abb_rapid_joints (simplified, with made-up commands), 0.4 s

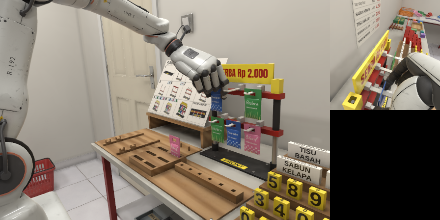R joints -18 14 92 -70 82 110, 700 32 238, 46 1 -89, -1 -100 -2, 27, tips 22 33 176, 22 99 178, 9 64 89, -14 61 80, -31 60 72. Torso joints 382. Base. Camera 89 -515 376, 57 79 -22, 80 -60 -7
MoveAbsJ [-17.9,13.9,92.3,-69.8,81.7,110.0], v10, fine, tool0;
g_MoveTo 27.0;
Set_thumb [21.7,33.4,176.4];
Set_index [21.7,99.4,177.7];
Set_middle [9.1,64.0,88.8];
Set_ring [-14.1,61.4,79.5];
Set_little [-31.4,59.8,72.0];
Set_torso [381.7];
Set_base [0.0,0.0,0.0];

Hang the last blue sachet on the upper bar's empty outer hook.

MoveAbsJ [-17.9,13.9,92.3,-69.8,81.7,110.1], v10, fine, tool0;
g_MoveTo 29.0;
Set_thumb [21.7,32.3,176.4];
Set_index [21.7,100.6,177.8];
Set_middle [9.1,63.6,89.1];
Set_ring [-14.5,61.0,79.8];
Set_little [-30.5,59.3,72.3];
